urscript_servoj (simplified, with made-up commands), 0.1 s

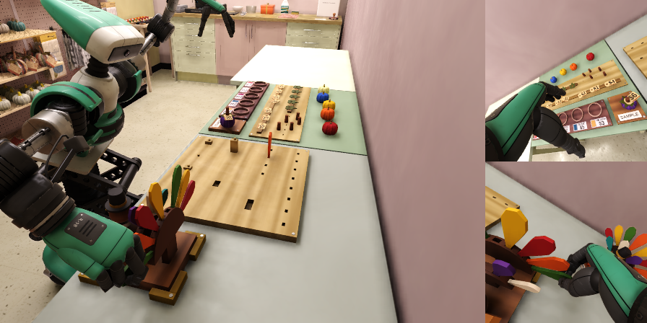R joints 101 93 -47 54 92 -85 -20, 433 -729 105, 6 14 -99, 96 -29 1, 1, tips 15 40 124, 23 55 126, 6 56 125, -10 42 56, -22 42 51. L joints 156 47 -83 91 96 -103 45, 519 196 312, 0 0 -100, -100 0 0, 96, tips 15 12 123, 21 -106 124, 4 -106 125, -13 -107 122, -28 -104 102. Torso joints 86. Base. Camera 602 -1051 502, 2 86 -52, 100 -1 2
right: servoj([1.7601, 1.6183, -0.8128, 0.9361, 1.6038, -1.4820, -0.3404])
right: rq_move(253)
right: set_thumb([0.015, 0.040, 0.124])
right: set_index([0.023, 0.055, 0.126])
right: set_middle([0.006, 0.056, 0.125])
right: set_ring([-0.010, 0.042, 0.056])
right: set_little([-0.022, 0.042, 0.051])
left: servoj([2.7221, 0.8230, -1.4421, 1.5885, 1.6724, -1.8000, 0.7843])
left: rq_move(0)
left: set_thumb([0.015, 0.012, 0.123])
left: set_index([0.021, -0.106, 0.124])
left: set_middle([0.004, -0.106, 0.125])
left: set_ring([-0.013, -0.107, 0.122])
left: set_little([-0.028, -0.104, 0.102])
set_torso([0.086])
set_base([0.000, 0.000, 0.0000])

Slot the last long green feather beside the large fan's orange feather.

right: servoj([1.7432, 1.6436, -0.8383, 0.9787, 1.6427, -1.4573, -0.3177])
right: rq_move(255)
right: set_thumb([0.019, 0.057, 0.118])
right: set_index([0.021, 0.045, 0.122])
right: set_middle([0.005, 0.048, 0.122])
right: set_ring([-0.010, 0.043, 0.055])
right: set_little([-0.021, 0.041, 0.052])
left: servoj([2.7218, 0.8236, -1.4421, 1.5879, 1.6722, -1.7996, 0.7834])
set_base([0.000, 0.000, 0.0004])
